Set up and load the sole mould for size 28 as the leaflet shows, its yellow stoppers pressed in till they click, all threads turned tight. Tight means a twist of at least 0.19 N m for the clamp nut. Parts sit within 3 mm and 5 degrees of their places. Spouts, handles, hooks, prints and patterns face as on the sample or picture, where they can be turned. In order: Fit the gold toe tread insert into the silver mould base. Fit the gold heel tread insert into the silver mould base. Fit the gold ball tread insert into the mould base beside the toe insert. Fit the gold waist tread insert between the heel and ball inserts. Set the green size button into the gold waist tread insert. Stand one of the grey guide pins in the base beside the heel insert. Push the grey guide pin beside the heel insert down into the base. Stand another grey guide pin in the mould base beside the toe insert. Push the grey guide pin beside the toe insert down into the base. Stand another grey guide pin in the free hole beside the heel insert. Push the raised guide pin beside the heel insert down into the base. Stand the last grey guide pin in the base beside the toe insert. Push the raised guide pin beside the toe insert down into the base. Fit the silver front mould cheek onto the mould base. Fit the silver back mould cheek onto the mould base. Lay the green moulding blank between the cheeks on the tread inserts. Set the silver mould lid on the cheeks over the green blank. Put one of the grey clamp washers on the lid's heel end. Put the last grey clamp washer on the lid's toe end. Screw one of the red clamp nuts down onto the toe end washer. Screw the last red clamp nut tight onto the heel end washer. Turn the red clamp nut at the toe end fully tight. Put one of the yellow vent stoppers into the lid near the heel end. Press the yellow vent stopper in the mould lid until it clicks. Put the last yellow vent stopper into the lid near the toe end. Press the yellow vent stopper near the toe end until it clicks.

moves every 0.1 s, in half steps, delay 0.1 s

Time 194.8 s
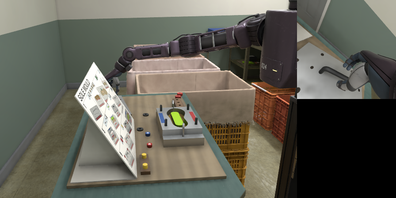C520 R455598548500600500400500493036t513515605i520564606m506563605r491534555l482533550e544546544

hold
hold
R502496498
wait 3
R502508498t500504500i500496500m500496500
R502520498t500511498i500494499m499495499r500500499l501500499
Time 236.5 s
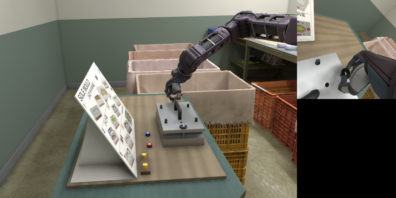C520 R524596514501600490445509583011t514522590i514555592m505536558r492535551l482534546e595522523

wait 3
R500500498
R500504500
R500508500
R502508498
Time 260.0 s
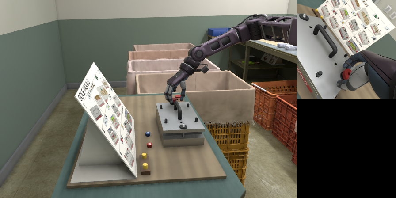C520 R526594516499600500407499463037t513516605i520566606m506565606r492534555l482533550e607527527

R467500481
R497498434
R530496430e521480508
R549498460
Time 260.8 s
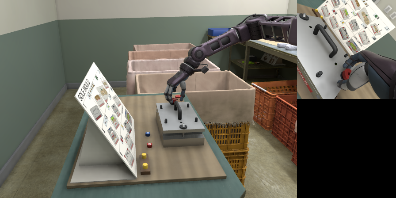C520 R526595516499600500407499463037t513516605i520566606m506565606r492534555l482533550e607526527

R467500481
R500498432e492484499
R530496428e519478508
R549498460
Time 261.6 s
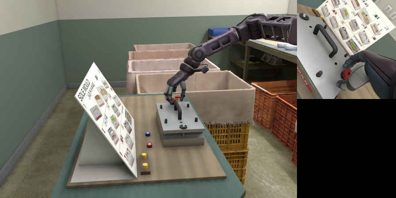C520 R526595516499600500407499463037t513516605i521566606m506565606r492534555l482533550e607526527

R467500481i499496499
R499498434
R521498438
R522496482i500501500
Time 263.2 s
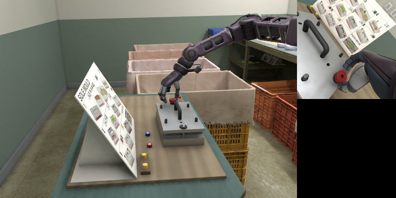C520 R523595511500600500407500464038t510512604i520563605m505563605r492534555l482533550e604524526

R506500527t502503500
Rt501501500
R502500502
hold
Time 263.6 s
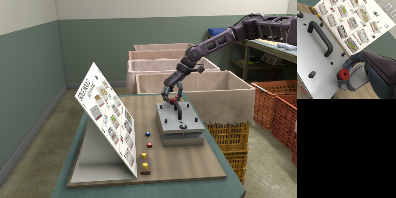C520 R524595514500600500407500464034t513516604i520563605m505563605r492534555l482533550e606525526

hold
R500498498
R500496498t500497500i500502500m500502500
R500480498
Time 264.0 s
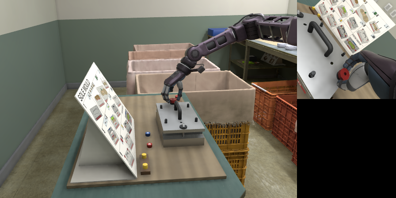C520 R524595514500600500407500464035t513516604i520563605m505563605r492534555l482533550e606525527

R500464500500502500500m500502500
R501458510500514500500
R500466520500526500500e516480503
R504482530500536500500
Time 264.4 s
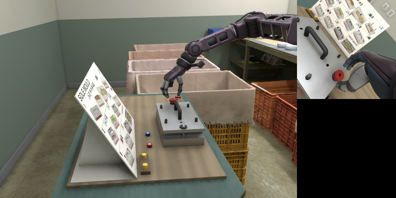C520 R524588516500600500404500472039t513514604i520565605m505565606r492534555l482533550e608522527

R503494536500540500500
R506506545500542500500
R512512555500544498500
R518518568500544498500
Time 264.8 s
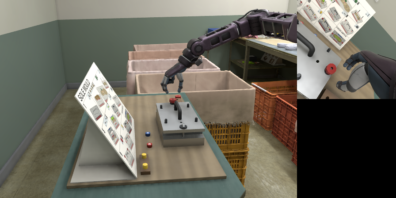C520 R525589525501600500400501499039t513514604i520565605m505565606r492534555l482533550e611521528

R522524576500544500500
R523530582502542500500e516524505
R523532588502542500500
R521530588500544500500
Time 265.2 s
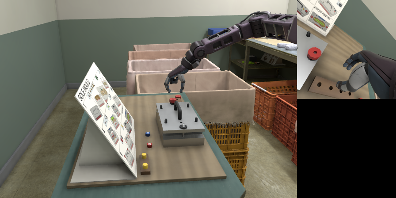C520 R530594541501600500404501527039t513514604i520565605m505565606r492534555l482533550e613525528

R515526586500544500500
R513524581502544500500
R512520577502542500500
R514518577502542502500
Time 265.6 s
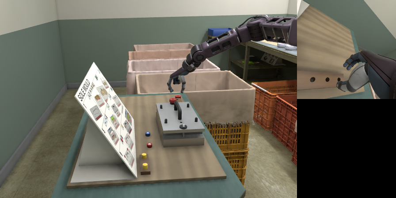C520 R533599557501600499415501553039t513514604i520565605m505565606r492534555l482533550e611527528

R512518575502542502500
R511524567502538500500
R510528555502532500500
R507530537502522500500
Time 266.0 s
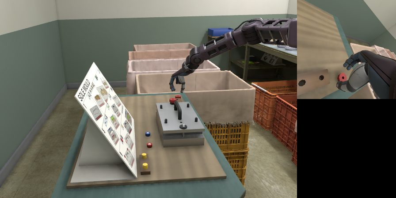C520 R535604571500600499431501573039t513514604i520565605m505565606r492534555l482533550e605531526

R504528520502514500500
hold
hold
hold
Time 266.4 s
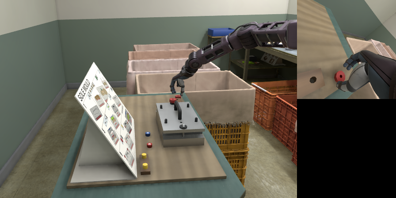C520 R535608574500600500436500577039t513514604i520565605m505565606r492534555l482533550e602533525

hold
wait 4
R502508496
R504520496
R504524496
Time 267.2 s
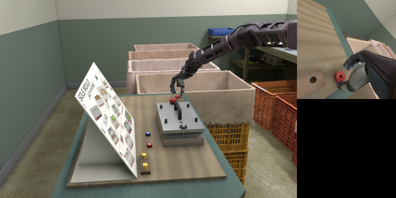C520 R536609573500600500436500577039t513514604i520565605m505565606r492534555l482533550e602534525

R502520496
R502510496
hold
hold
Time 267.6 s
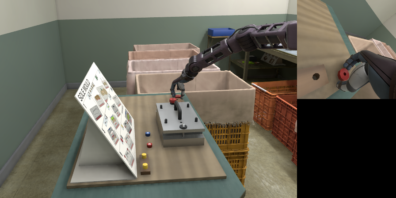C520 R536612573500600500436500577039t513514604i520565605m505565606r492534555l482533550e601536524

Rt500505500i500495500m500495500
hold
Rt500505500m500494500
Rt500504500i500495500m500494500
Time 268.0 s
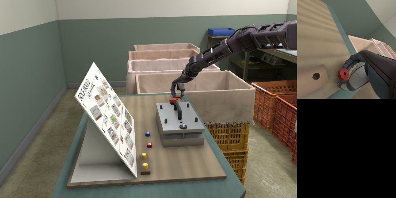C520 R536612573500600500436500577030t513518604i520560605m505560606r492534555l482533550e601536524

Rt500504500m500494500
Rt500504500i500496500m500494500
Rt500499500i500495500m500499499
Rm500500499
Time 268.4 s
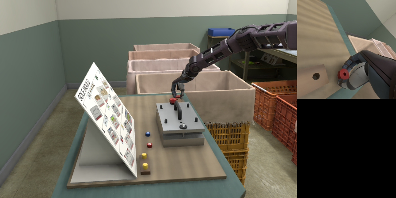C520 R536612573500600500436500577025t513519605i520556605m505556606r492534555l482533550e601536524

Rt500504499i500499500m500497499
Rt501511498i500499499m500494499r500500499l501500499
Rt501510498i500500499m500495499r500500498l501500498
Ri500498499
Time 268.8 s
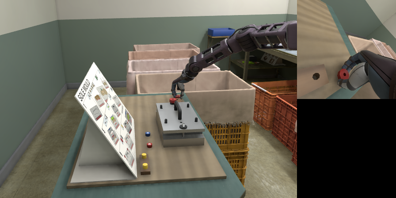C520 R536612573500600500436500577023t513520604i520556605m506555606r492534554l482533549e601536524

Rm500495498r500500498l500500498
Rr500500498l500500498
Rt499508499r500500498
Ri499497499m499494498r500500498l500500498
R500490496t499509498r500500498e498488500
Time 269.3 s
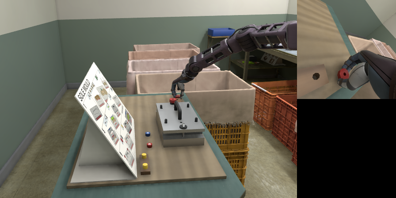C520 R536612573500600500436500577023t513520605i520556605m506555606r492534551l482533546e601536524

R500472494t500510498r500500498l500501498
R499454484498492500500r500500498
R499444464496480498500r500501498
R494444445496468496500l500501499
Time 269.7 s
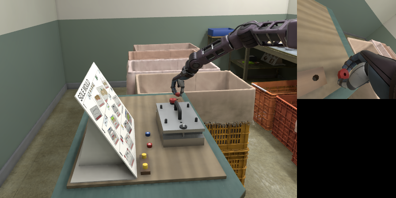C520 R536606571500600499432501573023t513520605i520556605m505555606r492534549l482534544e605530526

R493450435497462494500t500511498i500497500m500493498l500501499
R492456427495460492500i500496499m500493497r500501499
R490460421495460492500
R487462413497458494500
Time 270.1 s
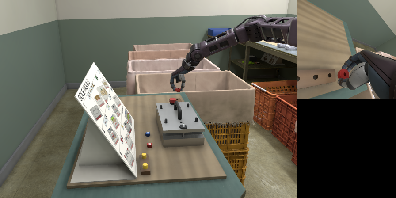C520 R534597558506600497416506553022t513520605i520555605m505555605r492535548l482535543e611526528

R488464407496458496500t500511497
R486464399498458496500
R485466392498458496500e500484498
R483468386498458496500e494480498
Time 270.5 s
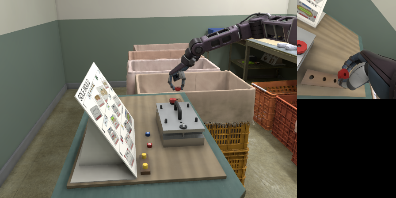C520 R531590539509600498404509528022t513520604i520555605m505555605r492536548l482535543e613524528

R485470384498458496500
R490470383500458498500
R494468383500458500500
R498470383500458500500
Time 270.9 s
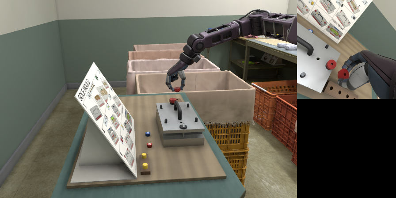C520 R528584518511599502401511500022t513520604i520555605m505555605r492536548l482535543e611521528

R501472386500458502500
R503474388500458504500e480486494
R505476390498458504500e480484494
R507480394498460504500
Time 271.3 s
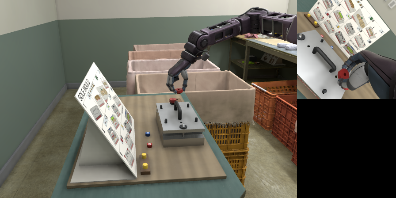C520 R528579496508600504404509473022t513520604i520555605m505555605r492536548l482535543e607518527

R508488398498460504500
R506494406498458506500
R503502412496458506500
R501508420496458506500
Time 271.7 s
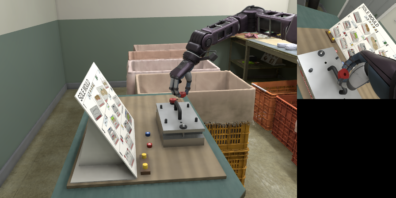C520 R529578478503600505415505448022t513520604i520555605m505555605r492536548l482535543e601518525

R498516426496460506500e461502485
R498522432496460506500
R497528434496460506500
R497534440496460504500
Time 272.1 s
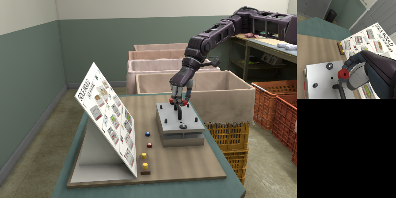C520 R528582465499600502432501427022t513520604i520555605m505555605r492536548l482535543e593519522

R496542448496466504500
R497542462496476502500
R500536476498486502500
R501524488
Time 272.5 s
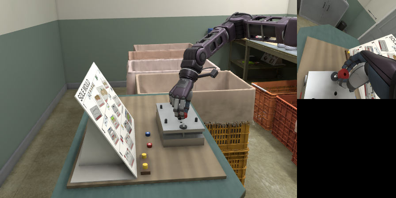C520 R527590457497600500447498416022t513520604i520555605m505555605r492536548l482535543e587524519

R502512496
hold
hold
hold
R502502498504500500500
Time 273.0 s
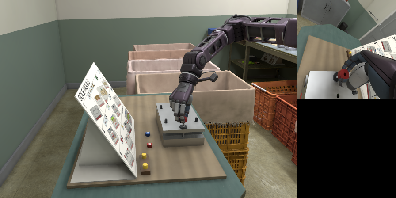C520 R528591457497600500446498416022t513520604i520555605m505555605r492536548l482535543e586525518

R504504496506500498500
R504506496
R502506496
R502506498
